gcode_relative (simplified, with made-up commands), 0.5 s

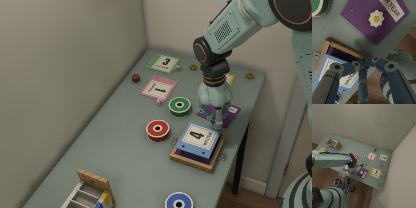R 200 -253 60, -8 9 -99, -92 38 11, 4, tips 0 -6 143, 12 4 146, -12 4 145. Base. Camera 283 425 816, 9 -70 -70, -100 -5 -8

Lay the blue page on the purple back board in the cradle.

G91 G1 X0.1 Y0.1 Z-10.5 A0.0 B0.0 C0.0 S0.0
M100 (index) -1.1 0.3 0.0
